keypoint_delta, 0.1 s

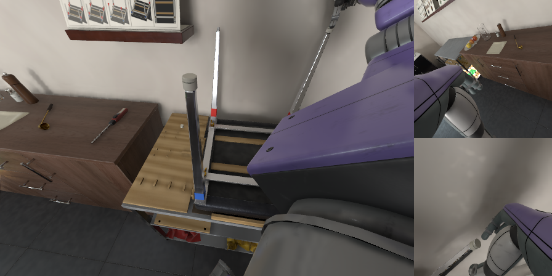R 418 47 592, 21 98 1, 58 -14 80, 30, tips 15 15 124, 16 78 125, 6 43 74, -10 41 66. L -520 -58 -177, 0 100 0, 77 0 -64, 96, tips 15 12 123, 21 -106 124, 4 -106 125, -13 -107 122. Base. Head -50 45. Camera 533, 0 71 71, 100 0 0

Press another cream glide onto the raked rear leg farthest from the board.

R494506493497500495502499502t500500500i500500500m500500500r500500500 L500500500 B500500500
